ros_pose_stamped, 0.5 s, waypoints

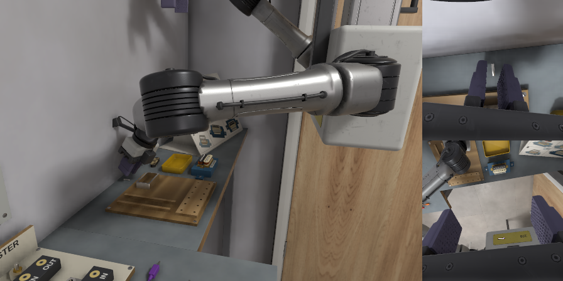R 500 30 487, 0 0 -100, 0 -100 0, 94. L 606 153 41, 52 0 -86, -26 -95 -16, 18. Base. Camera 211 849 381, 20 -93 -31, -97 -22 3
right_pose: {position: {x: 0.4997, y: 0.0304, z: 0.4873}, orientation: {x: -1.000, y: 0.000, z: 0.000, w: 0.000}}
right_gripper: {position: 0.0940}
left_pose: {position: {x: 0.6062, y: 0.1525, z: 0.0413}, orientation: {x: -0.952, y: 0.149, z: -0.266, w: 0.041}}
left_gripper: {position: 0.0180}
base: {forward: 0.0000, left: 0.0000, turn_left: 0.000}

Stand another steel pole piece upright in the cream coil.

right_pose: {position: {x: 0.4990, y: 0.0305, z: 0.4879}, orientation: {x: -1.000, y: 0.000, z: 0.000, w: 0.000}}
left_pose: {position: {x: 0.6164, y: 0.1528, z: 0.0393}, orientation: {x: -0.966, y: 0.002, z: -0.260, w: 0.002}}
base: {forward: -0.0004, left: 0.0000, turn_left: 0.000}
